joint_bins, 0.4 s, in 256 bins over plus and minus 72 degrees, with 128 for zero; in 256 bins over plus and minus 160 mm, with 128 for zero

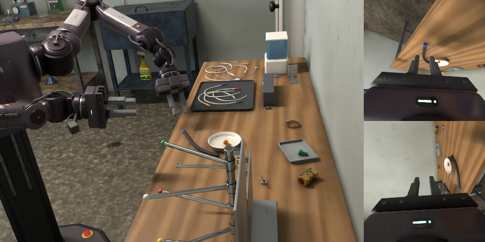R joints 95 0 -107 107 7 -47 15, 403 310 198, 52 85 -12, -17 -4 -98, 26. L joints 61 140 -87 122 -25 28 75, 295 525 73, 62 -19 -76, 25 97 -4, 26. Torso joints 601. Camera 1297 -63 612, -77 45 -44, 55 83 -11

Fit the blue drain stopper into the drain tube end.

128 128 128 128 128 128 128 60 127 136 141 129 122 137 133 61 128
